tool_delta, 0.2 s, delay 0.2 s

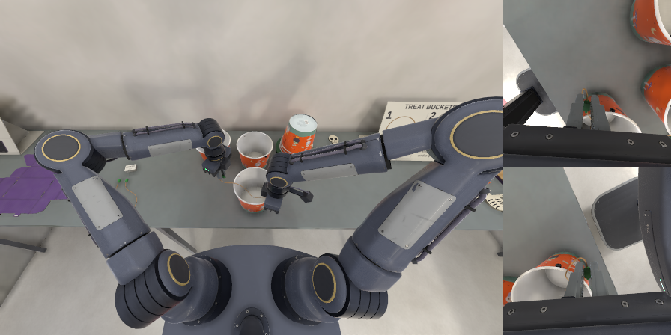R 77 592 256, 1 100 1, -33 1 -94, 10. L -120 593 387, 0 100 0, 49 0 87, 10. Base. Head 0 54. Camera 777, 0 81 58, 100 0 0

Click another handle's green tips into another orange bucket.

R500536517499500531490 L502505517500500509490 B500500500 E500500
